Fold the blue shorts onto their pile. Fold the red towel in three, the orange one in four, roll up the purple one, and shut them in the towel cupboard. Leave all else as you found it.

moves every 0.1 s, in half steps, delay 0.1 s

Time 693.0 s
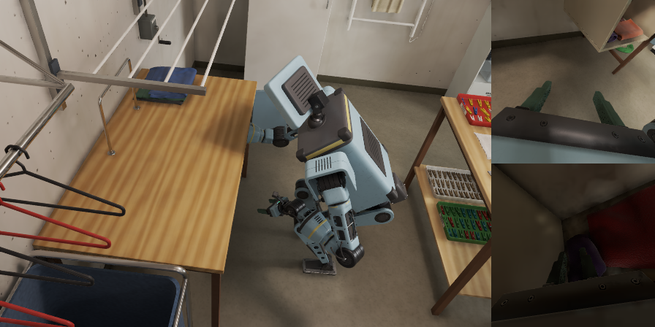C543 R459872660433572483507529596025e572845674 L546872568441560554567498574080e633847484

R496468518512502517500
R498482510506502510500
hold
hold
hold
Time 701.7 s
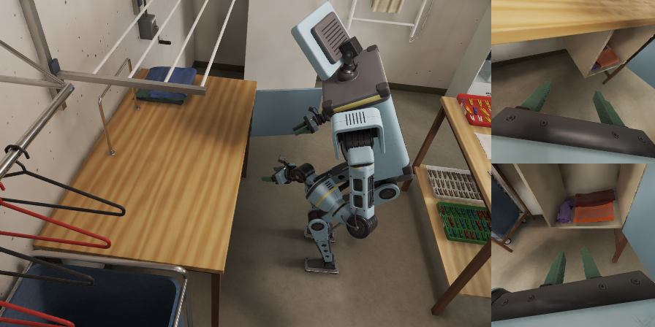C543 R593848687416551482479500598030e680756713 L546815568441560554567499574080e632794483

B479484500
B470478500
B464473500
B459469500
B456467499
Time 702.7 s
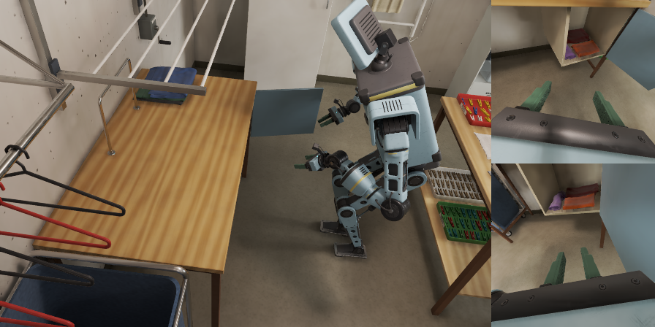C543 R636848711416551482479500598030e720756735 L588814592441560554567499574080e671794506

B471478500
B479484500
B488491500
hold
hold
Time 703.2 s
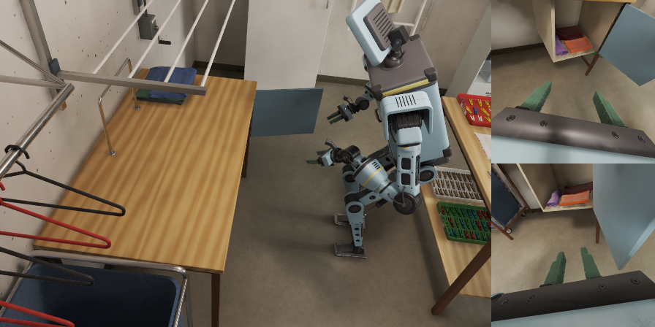C543 R649848718416551482479501598030e735756744 L602814600441560554567499574080e687794515

hold
hold
hold
R508498535501498498500
R512496568502494496500
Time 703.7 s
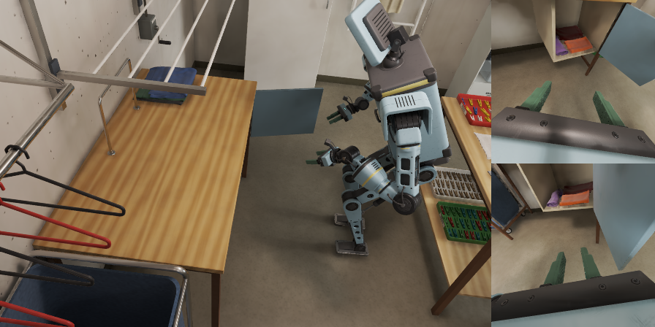C543 R649847719416551482479501598030e735756744 L601815600441560554567499574080e686794515

R514496582502492496500
R515496580501494498500
R515494580501494498500
R515494580502494496500
R514496582502494496500
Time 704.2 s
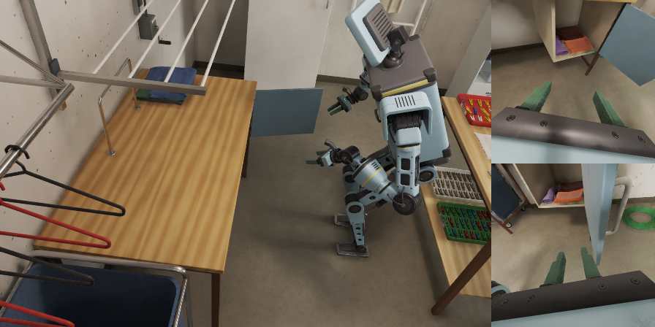C543 R653846741419554477472500596030e722744757 L601815600441560554567499574080e686794515

R513496579502494496497
R496490573502490496500
R477484567503488495500
R467480564503488493500
R466482559503488493500
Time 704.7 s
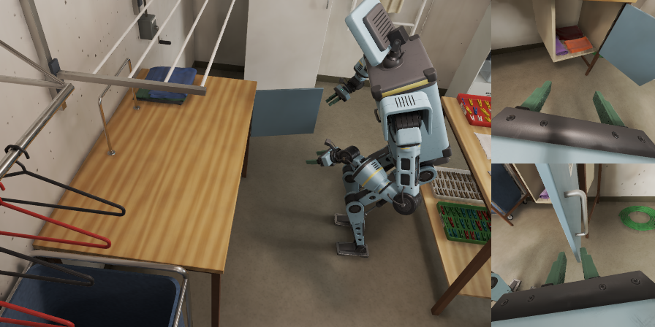C543 R653843761424558470464500593027e709737763 L601815600441560554567499574080e686794515

R450488541504488495500
R438494519504490497500
R455500507502496496500
hold
hold
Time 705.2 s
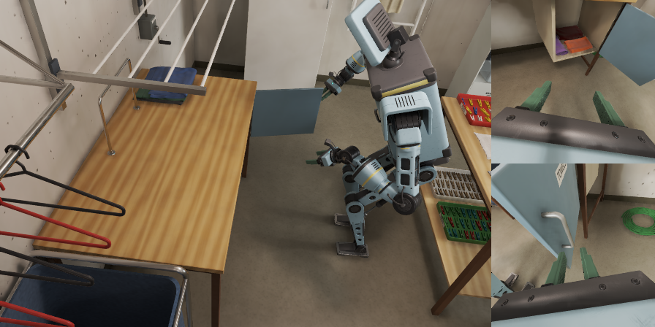C543 R641841768430562466456500590027e703737764 L601815600441560554567499574080e686794515

hold
hold
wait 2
R499498497
hold
R500500500
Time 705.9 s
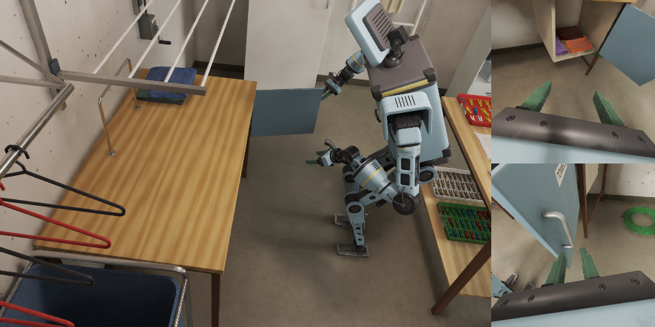C543 R641841768430562466456500590027e703737764 L601815600441560554567499574080e686794515

hold
hold
R471504482500498500497
R446510465500498500497
R445512467
R459512479
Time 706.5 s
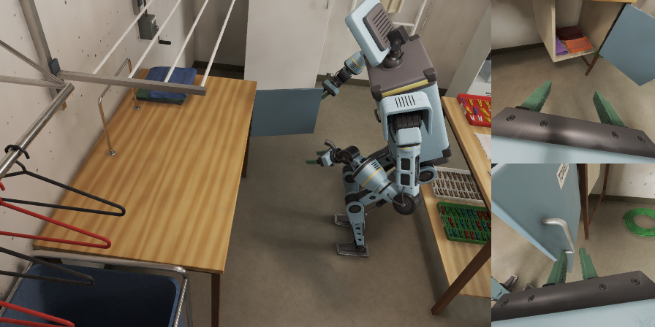C543 R635843764430562465456500590024e704740763 L601815600441560554567499574080e686794515

R468512483
R472510485
R483506490
hold
hold
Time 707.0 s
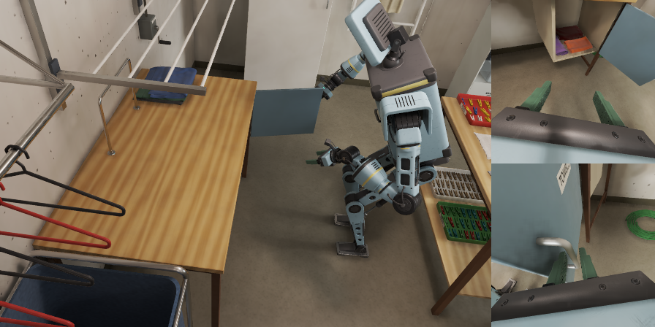C543 R627845759430562465455500590024e703746762 L601815600441560554567499574080e686794515

hold
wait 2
R500500500499500502496
hold
R500500500500500500496
hold
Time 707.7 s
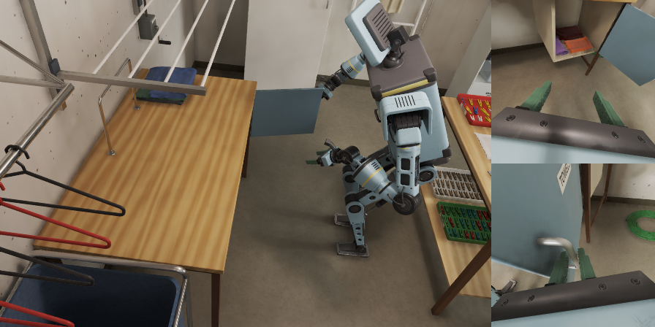C543 R627845759430562465455500590020e703746762 L601815600441560554567499574080e686794515

R500500500500500500496
hold
R500500500500500500497
hold
R500500500500500500497
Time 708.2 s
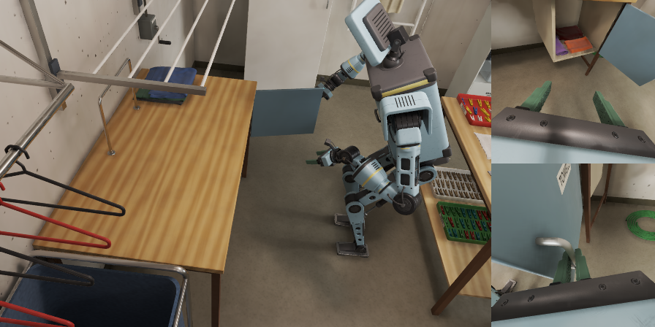C543 R627845759430562465455500590010e703746762 L601815600441560554567499574080e686794515

hold
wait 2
R503502488498504499500
R507502472499508497500
R508502455498510499500
R508502446498510499500
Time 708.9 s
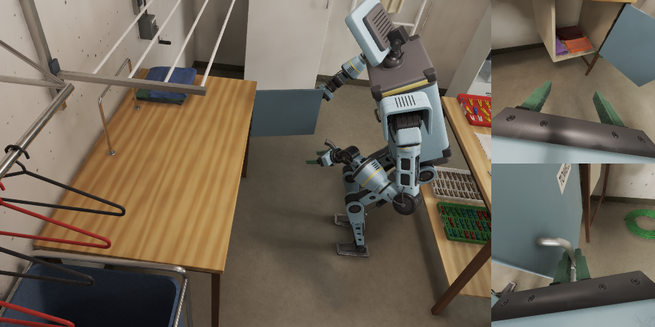C543 R627845756428562468459499591010e705746762 L601815600441560554567499574080e686794515

R509502434497510501506
R508502422497510501500
R506502412495510502500
R501502408
R497502403496504503500
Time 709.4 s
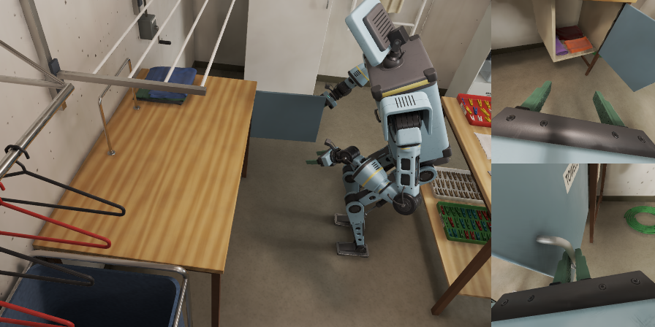C543 R629845736425561475468500595010e717751757 L601815600441560554567499574080e686794515

R492502404496504503500
R488502404496504503500
R484502406
R480502407497502501500
R475502408496504503500
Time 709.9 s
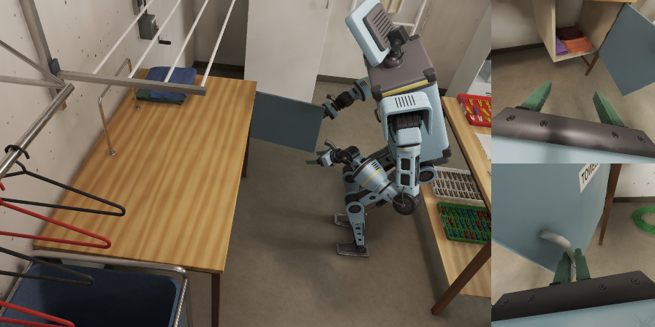C543 R626845711423560478472499596010e729767742 L601815600441560554567499574080e686794515

R468502408495504502500
R465502410496504503500
R461502413
R458502416496502503500
R452502418495504502500
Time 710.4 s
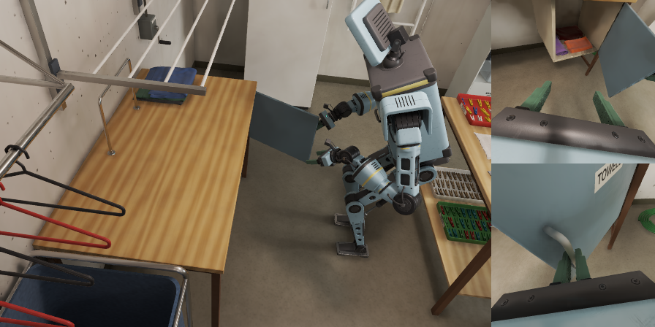C543 R616845687421558481476499597010e729786720 L601815600441560554567499574080e686794515

R453502427
R469502452
R489502481497500501500
hold
hold
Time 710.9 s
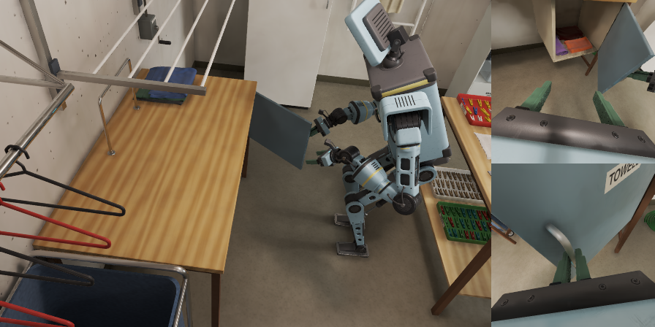C543 R607845675420557482478500598010e723797705 L601815600441560554567499574080e686794515

R479504470497500501500
R456506439496500503500
R440506430496502503500
R437506433
R433506435496502500500
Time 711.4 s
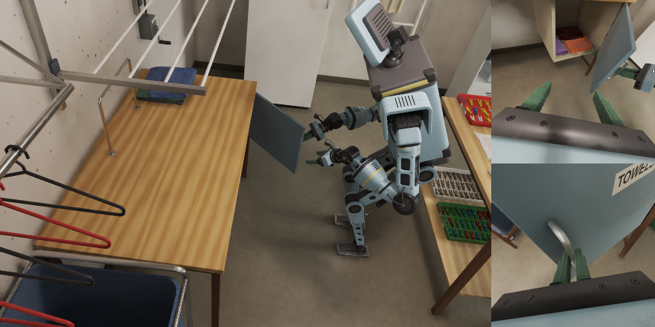C543 R597845664418555483480499598010e716802694 L601815600441560554567499574080e686794515

R430506438497504501500
R427506444497504501500
R424506446497502501500
R421504452497502501500
R418504454496502500500
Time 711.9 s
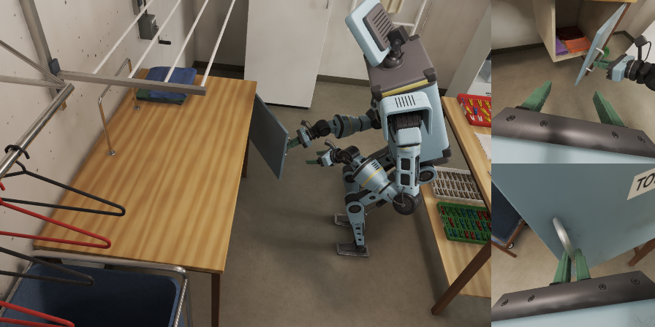C543 R576845649417553486483499599010e698807676 L601815600441560554567499574080e686794515

R415504460495504502500e414496471
R412504465496504503500e410490480
R413504470e408486490
R412504476497502501500e406480489
R418502481496504503500e415476489
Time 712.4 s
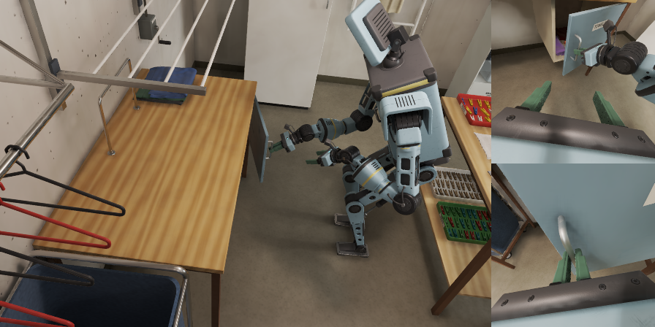C543 R552845640415552489486499599010e674804667 L601815600441560554567499574080e686794515

R427502486496504503500e420474496
R440502492
R452502493497502501500
R473502496
hold
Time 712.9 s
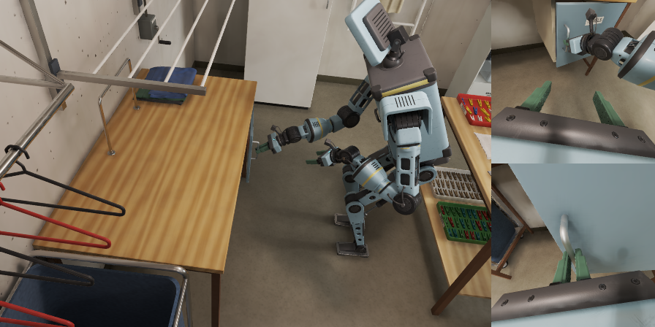C543 R535845638414551492490499600010e654798664 L601815600441560554567499574080e686794515

R499502497
hold
R497502496497498501490
R488502497
R478502496495500502500e472488507
R475502497e468486507
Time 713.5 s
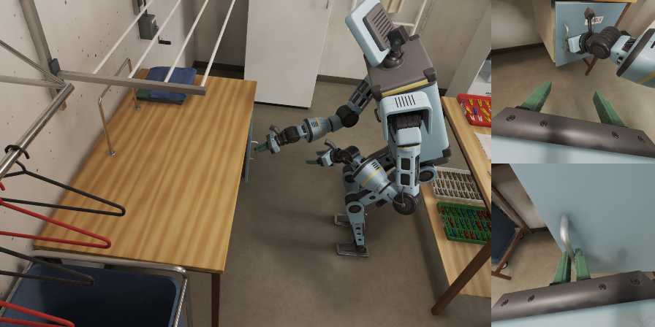C543 R534845638414551491490499599010e652796663 L601815600441560554567499574080e686794515

R478502496e471486504
R479502497e475486501
R481502498496500503500e478486501
R484502497e480486500
R488500497e485490499
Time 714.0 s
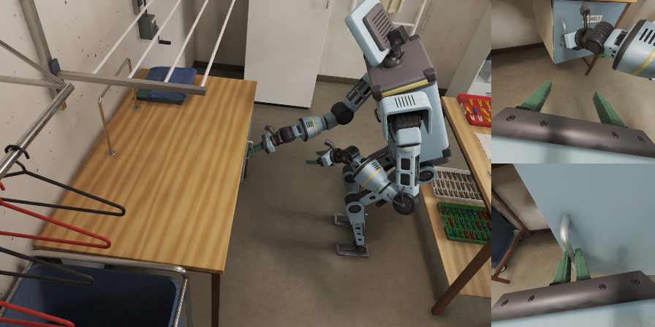C543 R528845638414550492491499600010e644792663 L601815600441560554567499574080e686794515

hold
R488500497
hold
hold
R493502497495500502510
R495502496495498502519
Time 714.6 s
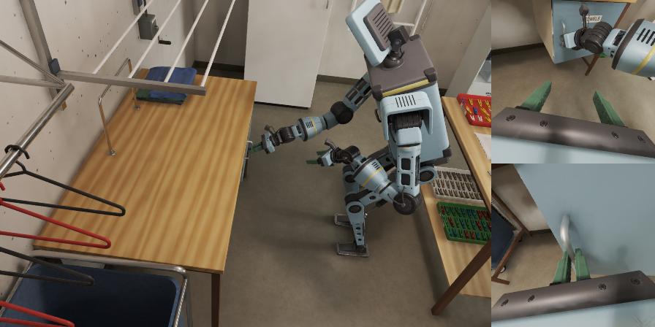C543 R528845638414550492491499600010e644792663 L601814600441560554567499574080e686794515

R499502497497498501500
R503500504500500500514
R504498502
R507498503498500499512
R527492504
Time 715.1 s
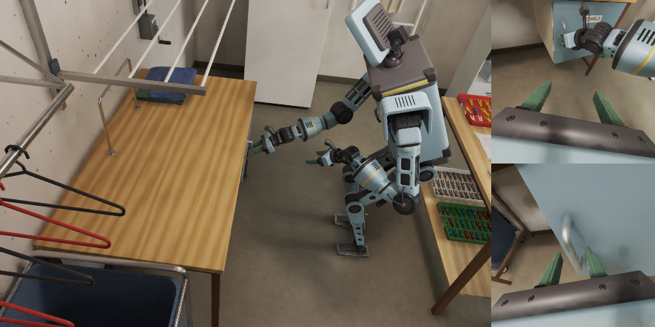C543 R527845637414550491490501600042e644792663 L601815600441560554567499574080e686794515

R550486506500500500512
R564480506
R565478507500500500506
R572478512
R582478519500502500506
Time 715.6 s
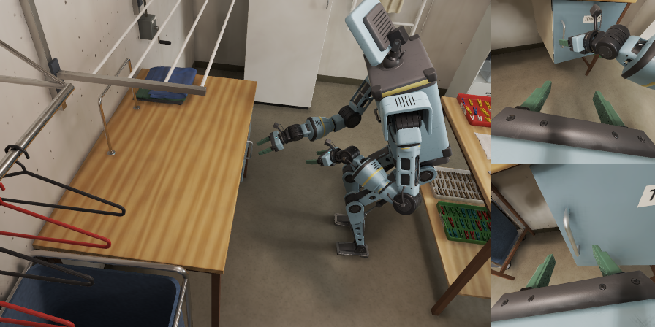C543 R540841638414550491491502600072e659801667 L601815600441560554567499574080e686794515

R587476521
R585474520501502498506
R585474520
R585474522499502497506e582508523
R585476522e580504522
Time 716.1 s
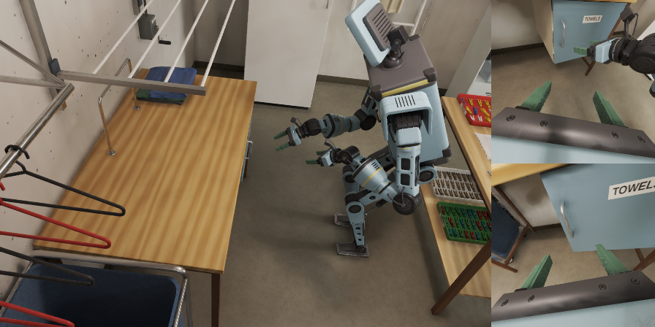C543 R563834644414551492492502600084e683807672 L601815600441560554567499574080e686794515

R579478520501502498500e576498516
R549486512e547496509
R515494505500502500500e516498503
hold
hold
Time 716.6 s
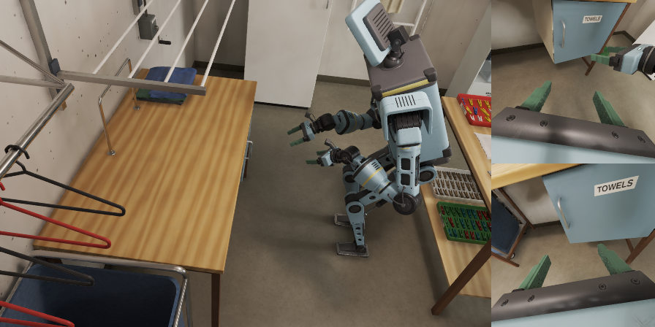C543 R579829648415553494494502600090e698807676 L601815600441560554567499574080e686794515

hold
hold
hold
hold
hold
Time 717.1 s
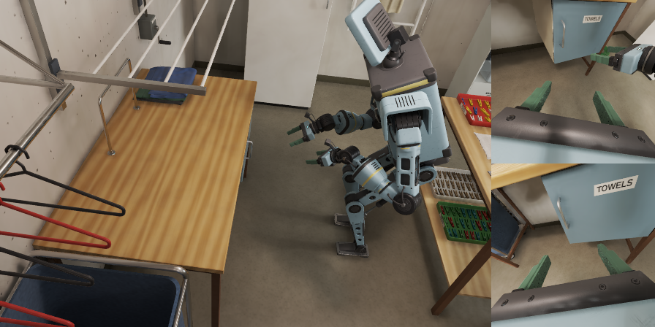C543 R579829648415553494494502600090e698807676 L601815600441560554567499574080e686794515

hold
hold
hold
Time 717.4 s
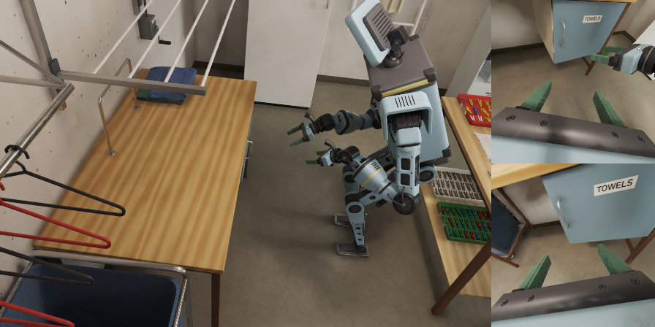C543 R579829648415553494494502600090e698807676 L601815600441560554567499574080e686794515

hold
hold
hold
hold
hold
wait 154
done
